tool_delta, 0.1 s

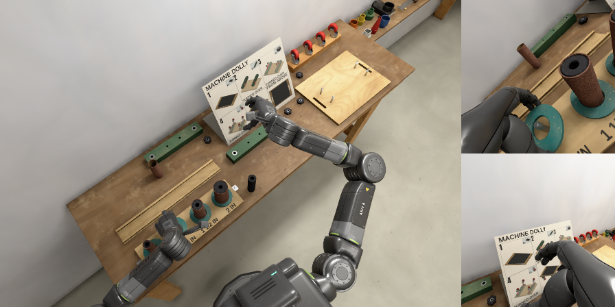R 38 890 614, -52 82 24, 18 -17 97, 74, tips 15 2 124, 24 91 125, 6 91 125, -10 40 66, -22 39 60. L -229 1122 282, -2 100 2, 52 2 -86, 79, tips 15 0 124, 24 -93 125, 6 -94 125, -10 -42 56, -22 -42 51. Base. Camera 1200, -2 89 46, 100 3 0

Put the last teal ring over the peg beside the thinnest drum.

R500500499500500500501t500499500i500500500m500500500r500500500l500500500 L499501531500500500485t500486501i499504501m500508500r500500500l501501500 B500500500
